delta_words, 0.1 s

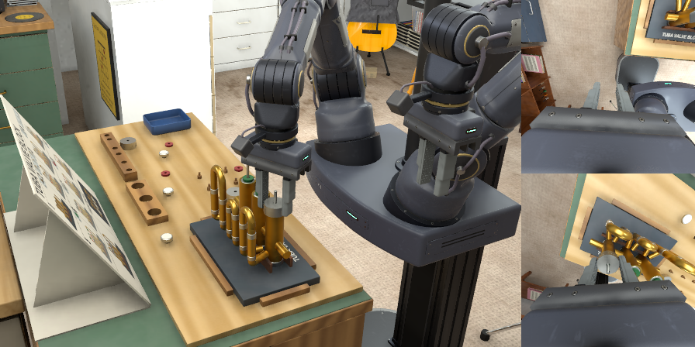R 29 572 931, 0 100 0, -83 0 56, 39. L 259 459 813, 0 100 0, -44 0 90, 29. Base. Camera 1583, 0 48 88, 100 -1 0

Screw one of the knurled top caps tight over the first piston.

R down 1 cw 28 close 8 L right 0 tipaway 0
